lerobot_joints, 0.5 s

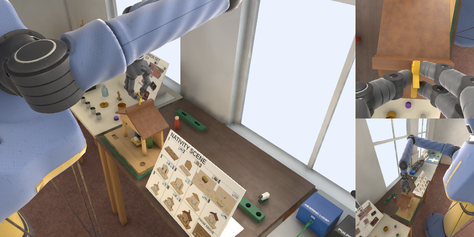R joints 101 15 -112 114 -67 4 20, 610 55 318, -3 2 -100, -98 22 3, 4, tips 0 -13 176, 15 14 178, -15 13 178. Torso joints 916. Base. Camera -199 -813 1048, 63 50 -60, 61 -79 -1
{"j1.pos": 101.0, "j2.pos": 15.2, "j3.pos": -111.9, "j4.pos": 113.9, "j5.pos": -67.3, "j6.pos": 3.6, "j7.pos": 19.7, "grip.pos": 2, "thumb_x.pos": 0.0, "thumb_y.pos": -12.9, "thumb_z.pos": 176.5, "index_x.pos": 15.2, "index_y.pos": 13.8, "index_z.pos": 177.8, "middle_x.pos": -15.2, "middle_y.pos": 12.8, "middle_z.pos": 178.1, "t1.pos": 916.5, "forward.pos": 0.0, "left.pos": 0.0, "turn_left.pos": 0.0}

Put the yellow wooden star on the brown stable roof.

{"j1.pos": 101.0, "j2.pos": 15.2, "j3.pos": -111.9, "j4.pos": 113.8, "j5.pos": -67.3, "j6.pos": 3.6, "j7.pos": 19.6, "grip.pos": 13, "thumb_x.pos": 0.0, "thumb_y.pos": -21.7, "thumb_z.pos": 176.7, "index_x.pos": 15.2, "index_y.pos": 20.3, "index_z.pos": 177.8, "middle_x.pos": -15.2, "middle_y.pos": 21.0, "middle_z.pos": 178.2, "t1.pos": 916.4, "forward.pos": 0.0, "left.pos": 0.0, "turn_left.pos": 0.0}
